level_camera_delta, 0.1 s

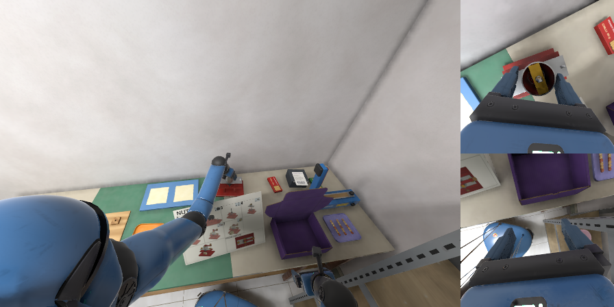R 294 726 124, 13 91 39, 98 -17 8, 94. L -6 764 628, 23 90 38, 87 -1 -50, 73. Base. Camera 1764, 0 67 74, 100 0 0

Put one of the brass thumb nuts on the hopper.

R500500500 L500479500500500500500
